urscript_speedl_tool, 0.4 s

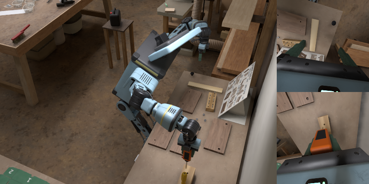R 204 1257 860, 0 100 1, 90 0 -43, 42. L 434 1262 1763, 1 100 0, 41 0 91, 110. Base. Camera 2312, -3 68 73, 100 5 0

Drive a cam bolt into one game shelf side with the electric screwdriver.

speedl(in_tool([0.058, -0.079, -0.095, 0.01, -0.02, -0.02]), a=5) # right
rq_move(181) # right
speedl(in_tool([0.000, 0.000, 0.000, 0.00, 0.00, 0.00]), a=5) # left
rq_move(0) # left
set_base([0.000, 0.000, 0.000])
